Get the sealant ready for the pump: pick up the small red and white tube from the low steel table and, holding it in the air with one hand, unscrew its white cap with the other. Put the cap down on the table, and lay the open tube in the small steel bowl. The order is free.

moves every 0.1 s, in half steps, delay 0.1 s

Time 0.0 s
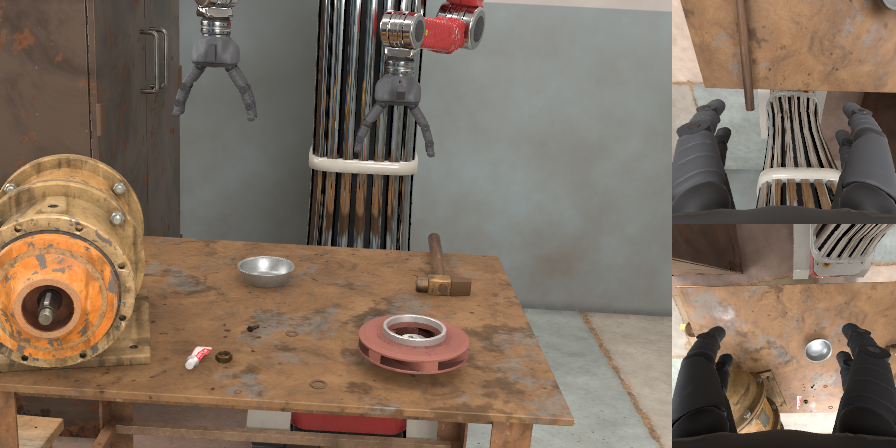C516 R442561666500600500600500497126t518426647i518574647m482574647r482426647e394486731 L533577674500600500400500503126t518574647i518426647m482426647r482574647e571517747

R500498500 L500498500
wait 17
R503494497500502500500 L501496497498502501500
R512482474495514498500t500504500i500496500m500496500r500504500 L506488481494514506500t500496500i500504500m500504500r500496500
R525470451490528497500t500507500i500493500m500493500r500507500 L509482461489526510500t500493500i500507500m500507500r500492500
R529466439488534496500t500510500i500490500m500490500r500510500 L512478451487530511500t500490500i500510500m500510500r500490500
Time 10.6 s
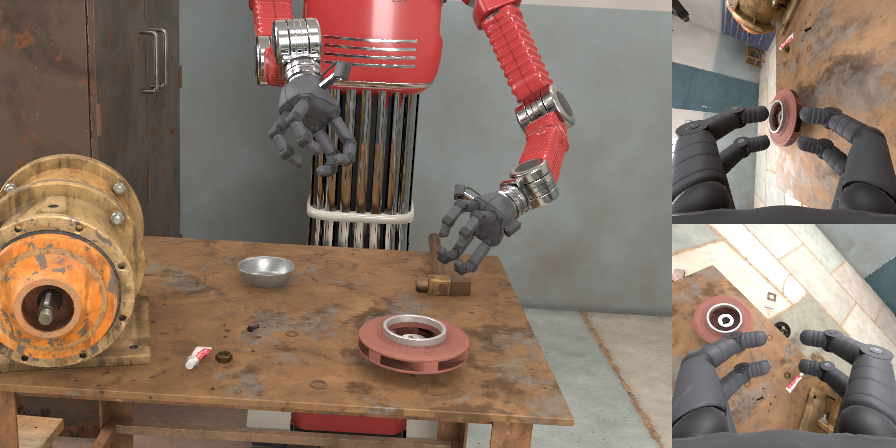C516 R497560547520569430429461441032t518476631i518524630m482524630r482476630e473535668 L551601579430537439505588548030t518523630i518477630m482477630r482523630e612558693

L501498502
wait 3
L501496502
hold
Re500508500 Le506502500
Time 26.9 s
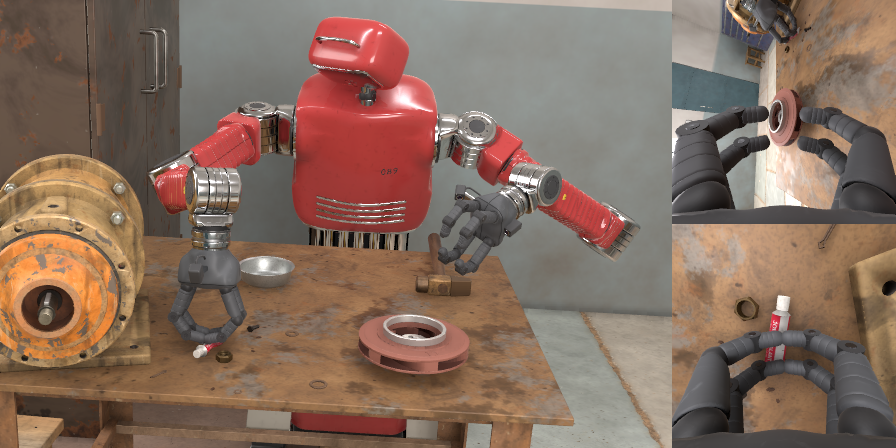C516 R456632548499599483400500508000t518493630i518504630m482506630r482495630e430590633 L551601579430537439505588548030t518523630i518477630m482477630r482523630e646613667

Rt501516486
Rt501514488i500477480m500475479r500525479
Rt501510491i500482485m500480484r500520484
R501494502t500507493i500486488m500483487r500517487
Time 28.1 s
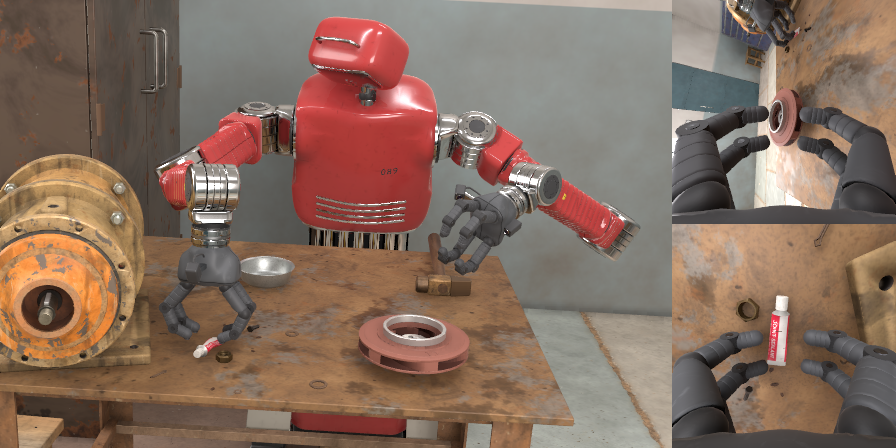C516 R457631548499599489401501514039t519472632i518527630m482526631r482474631e434587632 L551601579430537439505588548030t518523630i518477630m482477630r482523630e646613667

R506496500510512499500t500502499r500501500
R504498501510510499500i500499500m500499500
R503502501508508499500t500501500
R503504501506508500500i500499500
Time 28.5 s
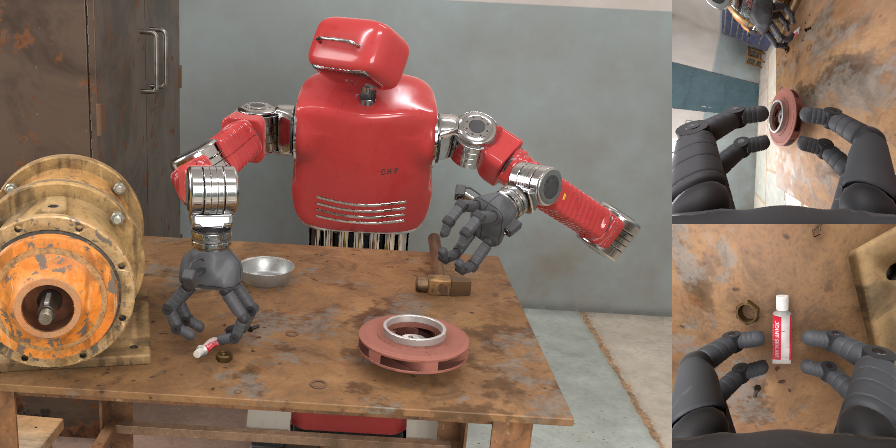C516 R458631548501600497402501522036t519474631i518526630m482526630r482474631e442583630 L551601579430537439505588548030t518523630i518477630m482477630r482523630e646613667

R503504501t500501500
R501502502503502501500t500501500i500499500r500501500
R501500502
hold
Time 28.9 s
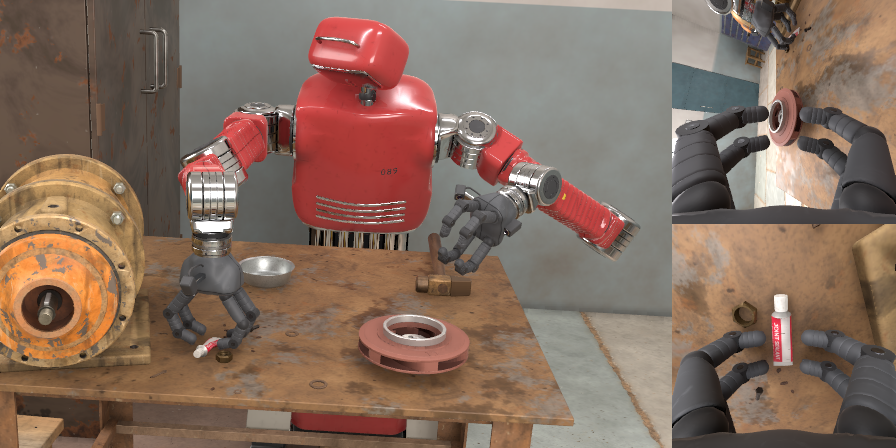C516 R458632548500600501403500525034t519475631i518525630m482525630r482475631e447581629 L551601579430537439505588548030t518523630i518477630m482477630r482523630e646613667

hold
R499498503
R500502500
R500504500
R501504502
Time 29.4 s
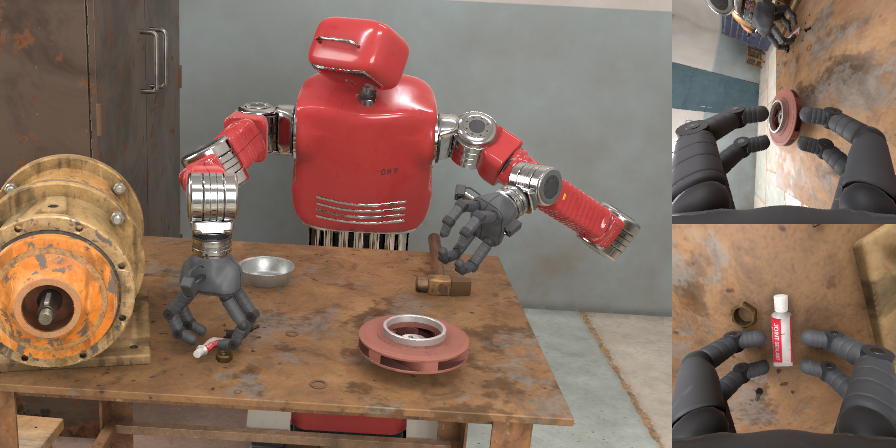C516 R458633548500600500403500525034t519475631i518525630m482525630r482475631e448581629 L551601579430537439505588548030t518523630i518477630m482477630r482523630e646613667

R501506502498500501500
R501506502
R501506502
R500508500
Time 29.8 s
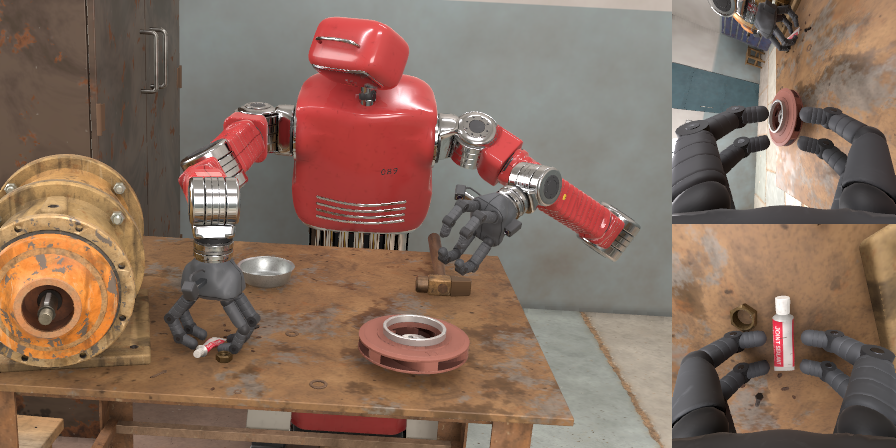C516 R459634548500600500403500525033t519475631i518525630m482525630r482476630e447583629 L551601579430537439505588548030t518523630i518477630m482477630r482523630e646613667

R501496502
R499496503m500499501
hold
hold
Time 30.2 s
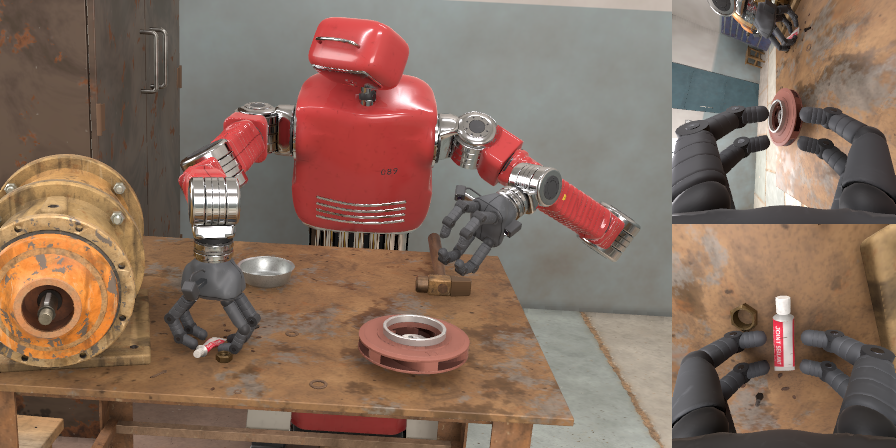C516 R459634548500600500403500525033t519475631i518525630m482525630r482476630e447583629 L551601579430537439505588548030t518523630i518477630m482477630r482523630e646613667

R500498500
hold
Rt500502500i500499500m500498500r500501500
Rt500505500i500495500m500495500r500505500
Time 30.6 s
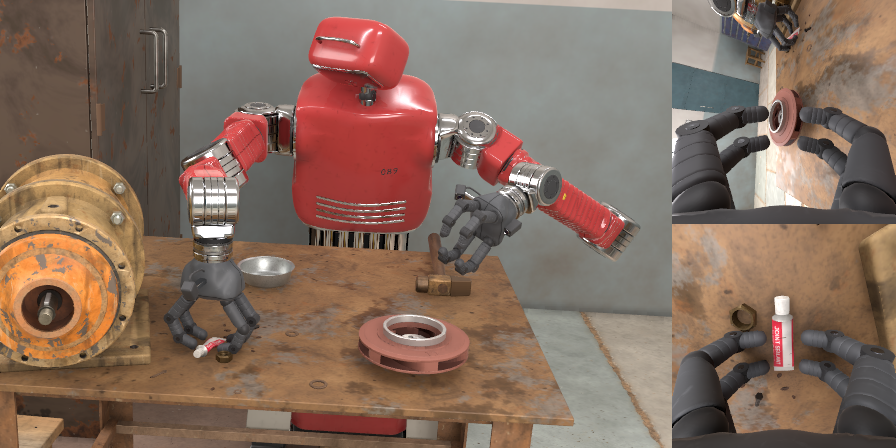C516 R458634548500600500403500525033t519475631i518525630m482524631r482476630e447583629 L551601579430537439505588548030t518523630i518477630m482477630r482523630e646613667

hold
Ri500495500m500495500r500505500
R499500503t500502500i500495500m500495500r500505500
Rt500502500i500495500m500495500r500505500
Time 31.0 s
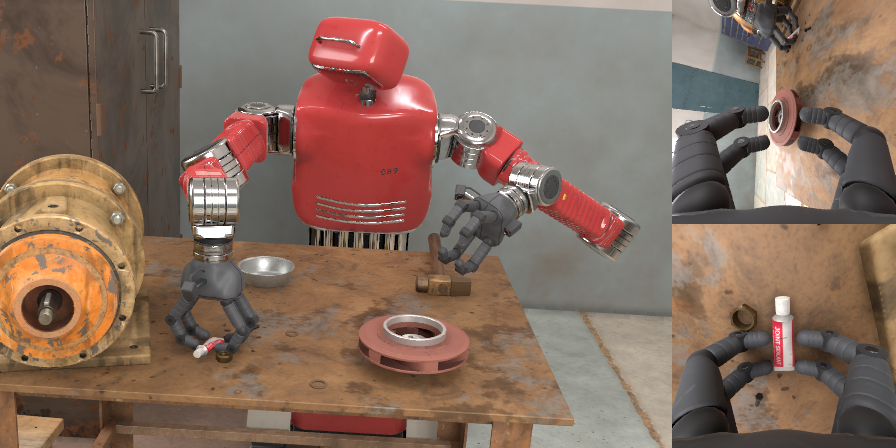C516 R459634548500600500403500525024t519480631i518520630m482519630r482481630e447583629 L551601579430537439505588548030t518523630i518477630m482477630r482523630e646613667

Rt500503500i500495500m500495500r500505500
Rt500503500i500495500m500500501r500499500
Rt500499500i500499500m500499500r500501500
Rt500502498i500495497m500494497r500506497
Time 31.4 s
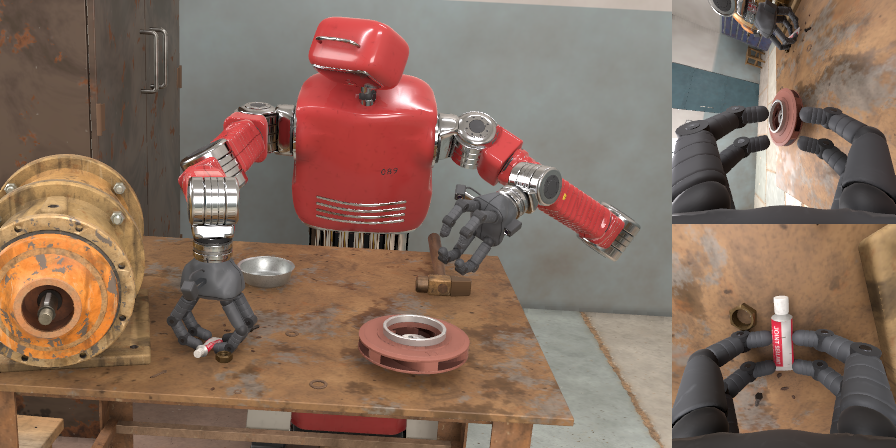C516 R458634548500600500403500525018t519482631i518516631m482516631r482482631e447583629 L551601579430537439505588548030t518523630i518477630m482477630r482523630e646613667

hold
hold
R501498502r500506498
hold
hold
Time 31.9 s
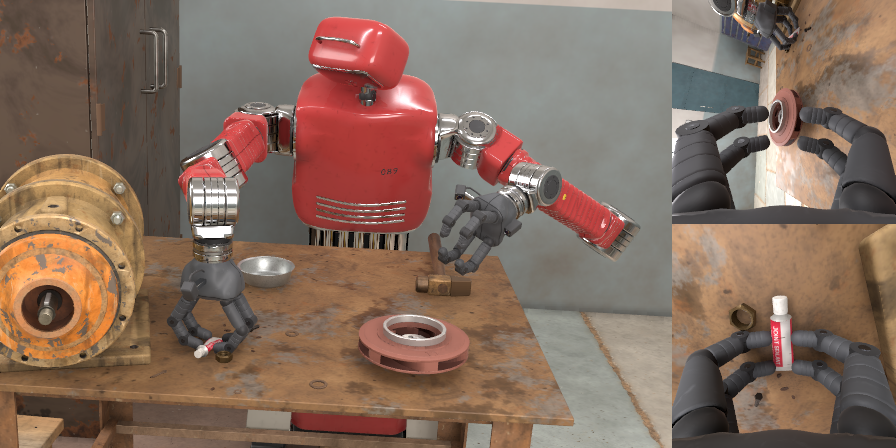C516 R458634548500600500403500525017t519482630i518515630m482516630r482483630e447583629 L551601579430537439505588548030t518523630i518477630m482477630r482523630e646613667

R503480501 L494488496495508498500
R508462504499498498500 L490480491491514493500
R519444510502490487500 L492474488488518491500
R529436517501484474500i500498499 L492472488487520492500
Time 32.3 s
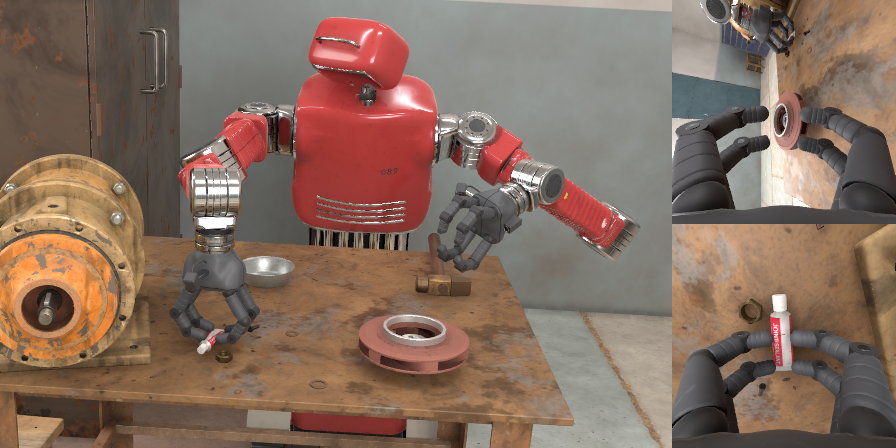C516 R460630548501600500403501524015t519483629i518514629m482515630r482483631e447581629 L550598578427537442511590543030t518523630i518477630m482477630r482523630e645612665

R545436526501480468500 L493470487487520492500
R558442532501480468500 L493466486487520492500
R570446537501480468500i500497499 L495466485487520492500
R579446542499480468500 L497466486485520493500
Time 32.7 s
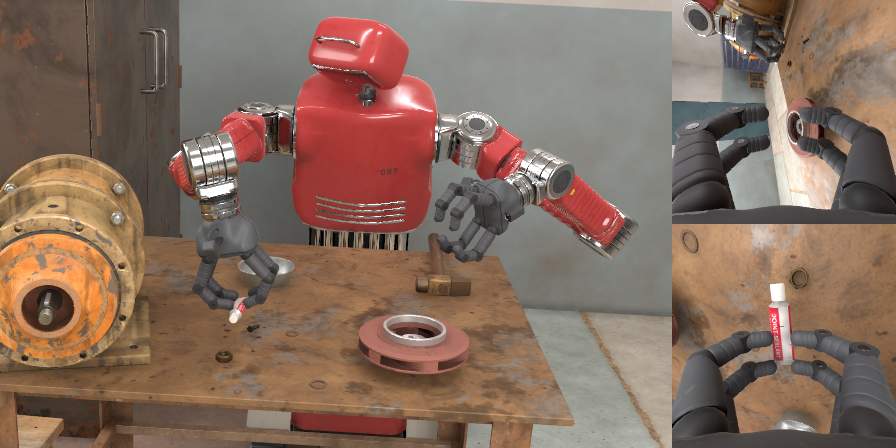C516 R474615555527596503404527508016t519483630i518514629m482515630r482484630e440582630 L548591574420536452524592530030t518523630i518477630m482477630r482523630e641610658

R584452545499480468500 L495468487485520495500
R588456545498482469500e495526504 L493470486485520495500
R588460545498484469500e497528503 L489472487483520495500
R589460549496484470500 L487472488483520495500
